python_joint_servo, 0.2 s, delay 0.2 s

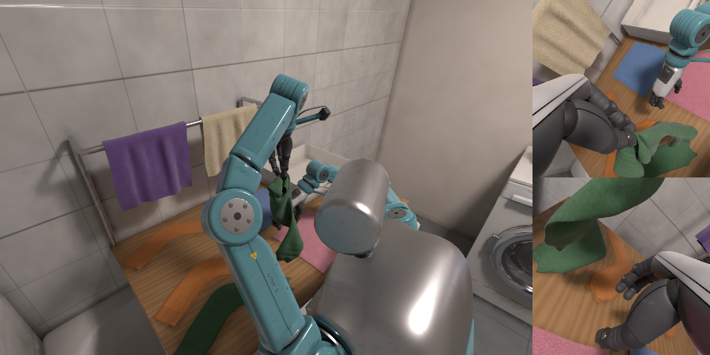R joints 86 60 -50 127 99 -67 -6, 464 -143 122, 6 16 -99, 34 92 17, 55, tips 15 12 124, 21 82 125, 4 82 125. L joints 158 3 -75 66 116 -107 49, 404 -31 412, -23 11 -97, -87 41 25, 0, tips 14 -37 125, 21 -49 125, 4 -49 125. Torso joints 135. Base. Camera 30 456 762, 57 -64 -51, -75 -66 -1
right.servo_j([1.497, 1.050, -0.867, 2.212, 1.726, -1.163, -0.103])
right.gripper.move(0.055)
right.move_thumb(0.015, 0.012, 0.124)
right.move_index(0.021, 0.082, 0.125)
right.move_middle(0.004, 0.082, 0.125)
left.servo_j([2.756, 0.055, -1.302, 1.147, 2.020, -1.869, 0.864])
left.gripper.move(0.000)
left.move_thumb(0.014, -0.037, 0.125)
left.move_index(0.021, -0.049, 0.125)
left.move_middle(0.004, -0.049, 0.125)
torso.move(0.135)
base.move(0.000, 0.000, 0.000)

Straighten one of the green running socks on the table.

right.move_thumb(0.015, 0.011, 0.124)
left.move_thumb(0.016, -0.050, 0.121)
left.move_index(0.021, -0.041, 0.122)
left.move_middle(0.005, -0.047, 0.124)
